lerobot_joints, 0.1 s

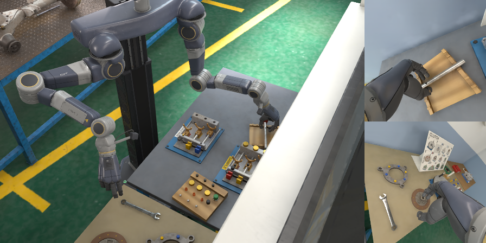R joints 92 92 -106 114 51 -55 66, 421 -420 222, 0 0 -100, 88 -47 0, 44, tips 16 17 124, 24 76 125, 6 76 126, -10 41 66, -21 39 60. L joints 36 13 -17 88 -7 -76 25, 456 376 38, -13 -13 -98, -71 -68 19, 27, tips 15 -26 124, 24 -68 126, 6 -68 126, -10 -40 66, -21 -39 60. Torso joints 619. Base. Camera 1199 -712 1358, -56 43 -71, 62 78 -2
{"right_j1.pos": 91.5, "right_j2.pos": 92.2, "right_j3.pos": -105.5, "right_j4.pos": 113.9, "right_j5.pos": 50.9, "right_j6.pos": -55.0, "right_j7.pos": 66.2, "right_grip.pos": 45, "right_thumb_x.pos": 15.6, "right_thumb_y.pos": 17.2, "right_thumb_z.pos": 124.3, "right_index_x.pos": 23.8, "right_index_y.pos": 75.5, "right_index_z.pos": 125.2, "right_middle_x.pos": 6.4, "right_middle_y.pos": 76.2, "right_middle_z.pos": 125.6, "right_ring_x.pos": -10.0, "right_ring_y.pos": 40.5, "right_ring_z.pos": 65.6, "right_little_x.pos": -21.4, "right_little_y.pos": 39.2, "right_little_z.pos": 59.7, "left_j1.pos": 36.4, "left_j2.pos": 12.7, "left_j3.pos": -17.1, "left_j4.pos": 87.5, "left_j5.pos": -7.1, "left_j6.pos": -75.7, "left_j7.pos": 25.2, "left_grip.pos": 28, "left_thumb_x.pos": 15.0, "left_thumb_y.pos": -25.7, "left_thumb_z.pos": 124.4, "left_index_x.pos": 24.0, "left_index_y.pos": -68.2, "left_index_z.pos": 125.8, "left_middle_x.pos": 6.4, "left_middle_y.pos": -67.6, "left_middle_z.pos": 125.5, "left_ring_x.pos": -9.6, "left_ring_y.pos": -40.2, "left_ring_z.pos": 65.9, "left_little_x.pos": -21.5, "left_little_y.pos": -38.9, "left_little_z.pos": 59.5, "t1.pos": 619.3, "forward.pos": 0.0, "left.pos": 0.0, "turn_left.pos": 0.0}

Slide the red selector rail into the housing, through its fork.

{"right_j1.pos": 91.5, "right_j2.pos": 92.2, "right_j3.pos": -105.5, "right_j4.pos": 113.9, "right_j5.pos": 50.9, "right_j6.pos": -55.0, "right_j7.pos": 66.2, "right_grip.pos": 46, "right_thumb_x.pos": 15.5, "right_thumb_y.pos": 17.3, "right_thumb_z.pos": 124.3, "right_index_x.pos": 23.8, "right_index_y.pos": 75.5, "right_index_z.pos": 125.3, "right_middle_x.pos": 6.4, "right_middle_y.pos": 75.8, "right_middle_z.pos": 125.6, "right_ring_x.pos": -10.1, "right_ring_y.pos": 40.5, "right_ring_z.pos": 65.4, "right_little_x.pos": -21.2, "right_little_y.pos": 39.2, "right_little_z.pos": 59.8, "left_j1.pos": 36.4, "left_j2.pos": 12.1, "left_j3.pos": -17.0, "left_j4.pos": 86.1, "left_j5.pos": -7.4, "left_j6.pos": -73.7, "left_j7.pos": 25.4, "left_grip.pos": 21, "left_thumb_x.pos": 15.0, "left_thumb_y.pos": -30.7, "left_thumb_z.pos": 124.4, "left_index_x.pos": 24.0, "left_index_y.pos": -62.2, "left_index_z.pos": 125.8, "left_middle_x.pos": 6.4, "left_middle_y.pos": -62.6, "left_middle_z.pos": 125.5, "left_ring_x.pos": -9.7, "left_ring_y.pos": -40.2, "left_ring_z.pos": 65.5, "left_little_x.pos": -21.3, "left_little_y.pos": -38.9, "left_little_z.pos": 59.5, "t1.pos": 619.3, "forward.pos": 0.0, "left.pos": 0.1, "turn_left.pos": 0.0}
